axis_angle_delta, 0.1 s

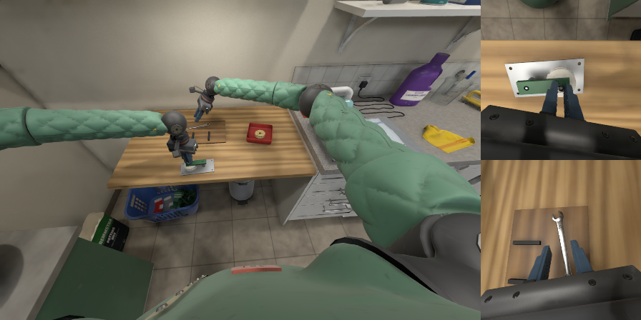R 956 47 74, -3 59 -81, 100 5 0, 35. L 655 105 57, -2 0 -100, 37 93 -1, 12. Base. Camera 143 -17 627, 62 -15 -77, -23 -97 0

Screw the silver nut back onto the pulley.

right position: 0.0 0.0 0.0
left position: 0.0 0.0 0.1; rotation: 0.00 0.00 -1.00 21.0; gripper: 0.0
base: 0.0 0.0 0.0
